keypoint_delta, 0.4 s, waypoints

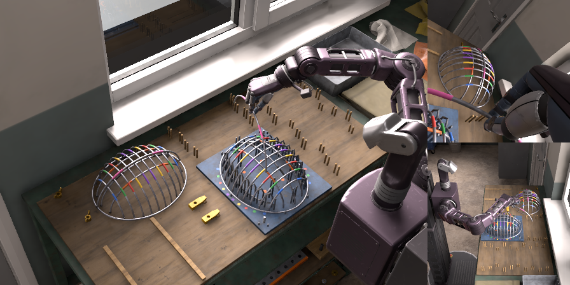R 141 1036 1097, -24 97 -4, -96 -24 -15, 0, tips 12 32 105, 14 45 106, 5 37 56, -8 34 50, -18 34 45. Base. Camera 1269, 2 73 68, 100 -3 0

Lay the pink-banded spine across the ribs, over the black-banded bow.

R538533456508500483512501470t502510497i501493497m500500501r500500500l500500500 B500500500
